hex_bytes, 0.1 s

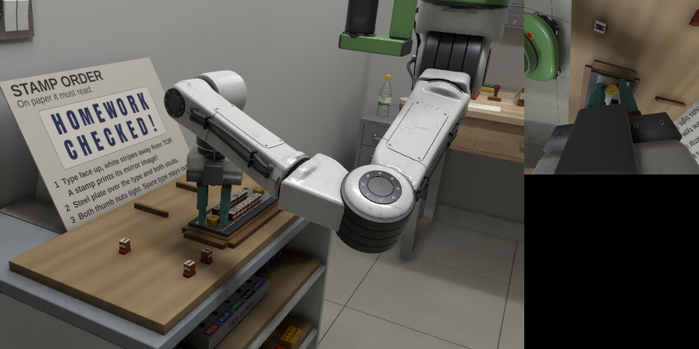R -59 426 894, 0 100 0, -100 0 2, 29. Base. Camera 487, 2 35 93, 100 -7 0

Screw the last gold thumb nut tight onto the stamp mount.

8098088038028025B6E07800800800
